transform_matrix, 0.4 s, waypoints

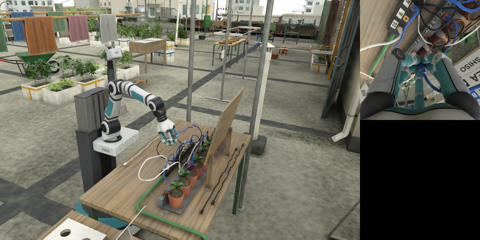R 653 -176 221, 37 5 -93, 91 -23 35, 10, tips 0 -12 141, 11 -2 144, 9 10 142, -10 9 142, -12 -1 144. Base. Camera 1269 -1428 983, -38 83 -40, 91 42 3
matrix: 0.191 0.909 0.371 0.653 0.973 -0.226 0.053 -0.176 0.132 0.351 -0.927 0.221; gripper: 0.010; thumb: 0.000 -0.012 0.141; index: 0.011 -0.002 0.144; middle: 0.009 0.010 0.142; ring: -0.010 0.009 0.142; little: -0.012 -0.001 0.144
base: 0.000 0.000 0.000

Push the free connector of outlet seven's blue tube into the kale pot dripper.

matrix: 0.036 0.877 0.479 0.701 0.996 -0.070 0.052 -0.278 0.079 0.475 -0.876 0.205; gripper: 0.027; thumb: 0.000 0.013 0.119; index: -0.032 0.011 0.096; middle: -0.015 -0.021 0.102; ring: 0.015 -0.021 0.103; little: 0.032 0.009 0.096
